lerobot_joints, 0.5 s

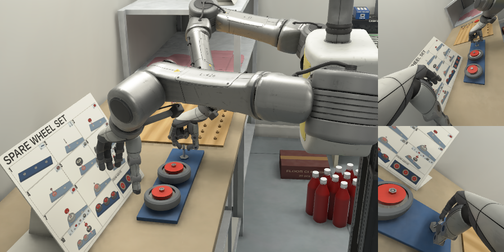R joints 97 37 -97 126 -131 85 -57, 489 -40 50, 8 1 -100, 99 -9 8, 6, tips 17 34 122, 18 65 124, 7 48 69, -11 46 62. L joints 63 111 -58 121 123 -50 -23, 501 443 231, 0 0 -100, -71 70 0, 104, tips 9 10 133, 25 -112 135, 6 -113 135, -11 -113 131. Torso joints 658. Base. Camera 186 1227 708, 20 -89 -41, -98 -20 -4
{"right_j1.pos": 97.4, "right_j2.pos": 37.0, "right_j3.pos": -97.5, "right_j4.pos": 125.8, "right_j5.pos": -131.0, "right_j6.pos": 84.7, "right_j7.pos": -57.2, "right_grip.pos": 6, "right_thumb_x.pos": 16.9, "right_thumb_y.pos": 34.1, "right_thumb_z.pos": 122.3, "right_index_x.pos": 18.5, "right_index_y.pos": 64.7, "right_index_z.pos": 123.9, "right_middle_x.pos": 7.3, "right_middle_y.pos": 48.4, "right_middle_z.pos": 68.8, "right_ring_x.pos": -10.7, "right_ring_y.pos": 45.6, "right_ring_z.pos": 61.6, "left_j1.pos": 63.2, "left_j2.pos": 111.4, "left_j3.pos": -57.8, "left_j4.pos": 120.9, "left_j5.pos": 123.1, "left_j6.pos": -50.5, "left_j7.pos": -22.7, "left_grip.pos": 100, "left_thumb_x.pos": 8.8, "left_thumb_y.pos": 10.0, "left_thumb_z.pos": 133.1, "left_index_x.pos": 24.9, "left_index_y.pos": -112.5, "left_index_z.pos": 134.8, "left_middle_x.pos": 6.5, "left_middle_y.pos": -112.6, "left_middle_z.pos": 135.3, "left_ring_x.pos": -11.3, "left_ring_y.pos": -113.2, "left_ring_z.pos": 131.3, "t1.pos": 657.7, "forward.pos": 0.0, "left.pos": 0.0, "turn_left.pos": 0.0}

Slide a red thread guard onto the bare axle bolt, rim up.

{"right_j1.pos": 100.2, "right_j2.pos": 48.3, "right_j3.pos": -98.7, "right_j4.pos": 130.3, "right_j5.pos": -129.2, "right_j6.pos": 79.6, "right_j7.pos": -61.9, "right_grip.pos": 34, "right_thumb_x.pos": 13.4, "right_thumb_y.pos": 13.6, "right_thumb_z.pos": 127.4, "right_index_x.pos": 16.2, "right_index_y.pos": 86.0, "right_index_z.pos": 127.7, "right_middle_x.pos": 7.0, "right_middle_y.pos": 46.7, "right_middle_z.pos": 79.9, "right_ring_x.pos": -10.7, "right_ring_y.pos": 43.2, "right_ring_z.pos": 71.1, "left_j1.pos": 63.3, "left_j2.pos": 111.4, "left_j3.pos": -57.7, "left_j4.pos": 121.0, "left_j5.pos": 123.1, "left_j6.pos": -50.6, "left_j7.pos": -22.5, "left_grip.pos": 100, "left_thumb_x.pos": 8.8, "left_thumb_y.pos": 10.0, "left_thumb_z.pos": 133.1, "left_index_x.pos": 24.9, "left_index_y.pos": -112.5, "left_index_z.pos": 134.8, "left_middle_x.pos": 6.5, "left_middle_y.pos": -112.6, "left_middle_z.pos": 135.3, "left_ring_x.pos": -11.3, "left_ring_y.pos": -113.2, "left_ring_z.pos": 131.3, "t1.pos": 656.8, "forward.pos": 0.0, "left.pos": -0.2, "turn_left.pos": 0.0}
